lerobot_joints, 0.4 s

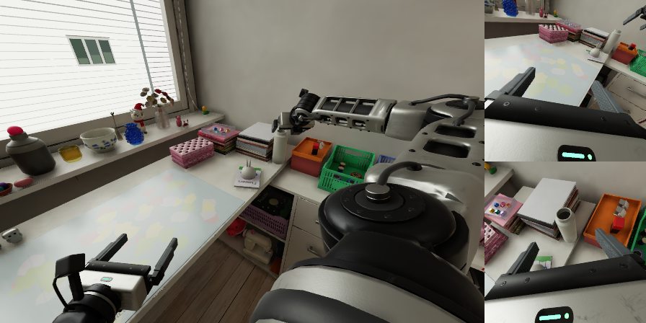R joints 69 111 -75 95 -124 47 55, 338 -736 214, 47 -63 -61, -80 -60 1, 110. L joints 15 3 -46 109 -152 39 -12, 412 -157 110, 49 -85 -21, -87 -50 0, 110. Torso joints 326. Camera 92 -73 473, 50 -70 -51, -82 -58 0
{"right_j1.pos": 69.5, "right_j2.pos": 111.1, "right_j3.pos": -75.2, "right_j4.pos": 94.7, "right_j5.pos": -124.2, "right_j6.pos": 47.4, "right_j7.pos": 55.4, "right_grip.pos": 100, "left_j1.pos": 14.8, "left_j2.pos": 3.2, "left_j3.pos": -46.2, "left_j4.pos": 108.9, "left_j5.pos": -152.4, "left_j6.pos": 39.2, "left_j7.pos": -12.2, "left_grip.pos": 100, "t1.pos": 325.8}

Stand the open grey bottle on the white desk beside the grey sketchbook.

{"done": true}
